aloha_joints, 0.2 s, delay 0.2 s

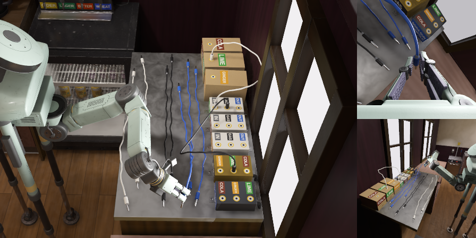R joints -3 117 83 85 98 101 -131, 737 -342 141, 56 12 -82, 67 -65 36, 15. Torso joints 608. Base. Camera 693 -1164 1433, 2 67 -74, 100 0 3
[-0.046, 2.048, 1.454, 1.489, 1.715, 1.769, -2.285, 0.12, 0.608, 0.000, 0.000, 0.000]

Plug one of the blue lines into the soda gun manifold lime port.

[0.079, 2.069, 1.611, 1.392, 1.875, 1.752, -2.067, 0.00, 0.608, 0.000, 0.000, 0.000]
